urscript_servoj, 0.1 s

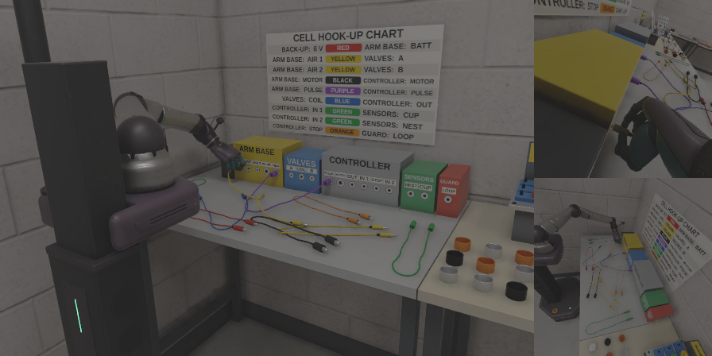R joints -54 85 -62 49 23 67 122, 681 222 46, 34 0 -94, -1 -100 0, 0, tips 17 35 106, 19 56 108, 7 45 63, -10 43 56, -22 42 50. Torso joints 694. Base. Camera -580 -784 509, 79 54 -29, 56 -83 -4
servoj([-0.9357, 1.4802, -1.0797, 0.8595, 0.4064, 1.1772, 2.1270])
rq_move(255)
set_thumb([0.017, 0.035, 0.106])
set_index([0.019, 0.056, 0.108])
set_middle([0.007, 0.045, 0.063])
set_ring([-0.010, 0.043, 0.056])
set_little([-0.022, 0.042, 0.050])
set_torso([0.694])
set_base([0.000, 0.000, 0.0000])

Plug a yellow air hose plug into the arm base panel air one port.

servoj([-0.8959, 1.4947, -1.0800, 0.7839, 0.4078, 1.2186, 2.1487])
set_thumb([0.022, 0.057, 0.093])
set_index([0.024, 0.035, 0.092])
set_ring([-0.010, 0.044, 0.055])
set_base([0.000, 0.000, 0.0001])
